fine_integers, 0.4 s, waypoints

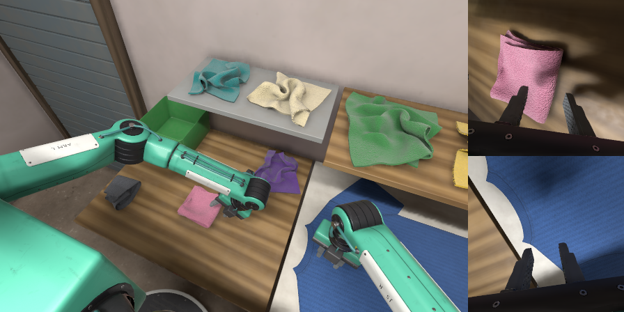R 425 -456 139, -1 -1 -100, -26 -97 2, 36. L 486 -104 44, -1 58 -81, -1 -81 -58, 50. Base. Camera 119 -328 808, 60 27 -75, 41 -91 -1
42484,-45607,13877,30991,-4094,-77,3605,48630,-10421,4354,-25172,40,95,4981,0,0,0

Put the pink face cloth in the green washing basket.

42492,-45579,13885,30994,-4095,-78,3605,48638,-8763,3327,-25182,13,126,4981,-17,-7,-4
